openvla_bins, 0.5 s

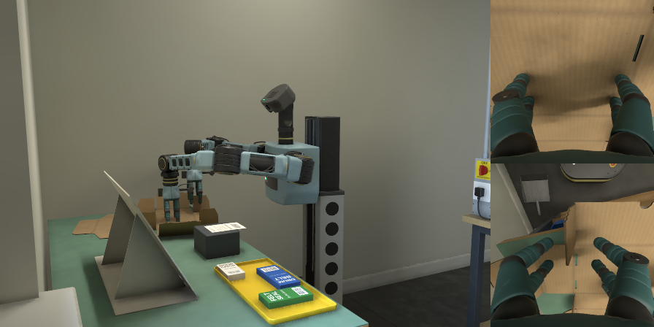R -216 151 1891, 1 99 14, 22 14 -97, 54, tips 19 -33 131, 19 37 131, -19 37 131, -19 -37 131. L -286 216 1730, 2 99 13, 22 12 -97, 112, tips 19 66 131, 19 -66 131, -19 -66 131, -19 66 131. Base. Camera 456, -1 -99 -13

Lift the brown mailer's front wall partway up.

127 126 129 126 128 127 69 128 134 127 128 119 127 128 119 127 128 137 127 128 132 129 128 128 128 255 128 128 128 128 128 128 128 128 128 128 128 128 128 128 128
